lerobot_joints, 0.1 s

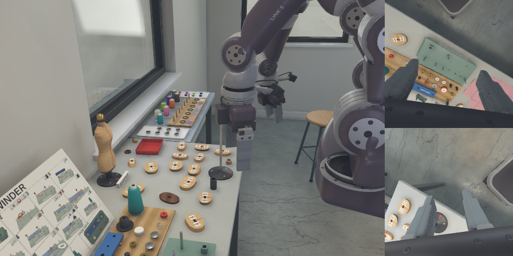R joints 7 23 24 113 -45 31 -20, 365 -307 285, -9 -35 -93, -81 56 -13, 44. L joints 10 -5 13 134 1 39 26, 295 225 403, 0 -2 -100, -60 80 -1, 94. Torso joints 883. Base. Camera 53 836 756, 46 -79 -41, -87 -49 -3
{"right_j1.pos": 7.0, "right_j2.pos": 22.6, "right_j3.pos": 24.2, "right_j4.pos": 113.2, "right_j5.pos": -44.9, "right_j6.pos": 30.7, "right_j7.pos": -19.8, "right_grip.pos": 47, "left_j1.pos": 9.6, "left_j2.pos": -5.1, "left_j3.pos": 12.8, "left_j4.pos": 133.8, "left_j5.pos": 1.5, "left_j6.pos": 38.5, "left_j7.pos": 25.9, "left_grip.pos": 100, "t1.pos": 882.9, "forward.pos": 0.0, "left.pos": 0.0, "turn_left.pos": 0.0}

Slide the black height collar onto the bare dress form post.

{"right_j1.pos": -3.0, "right_j2.pos": 29.7, "right_j3.pos": 28.5, "right_j4.pos": 104.9, "right_j5.pos": -58.1, "right_j6.pos": 32.3, "right_j7.pos": -13.2, "right_grip.pos": 47, "left_j1.pos": 10.9, "left_j2.pos": -4.9, "left_j3.pos": 12.8, "left_j4.pos": 133.6, "left_j5.pos": 0.4, "left_j6.pos": 38.6, "left_j7.pos": 27.5, "left_grip.pos": 100, "t1.pos": 882.9, "forward.pos": 0.0, "left.pos": 0.0, "turn_left.pos": 0.0}
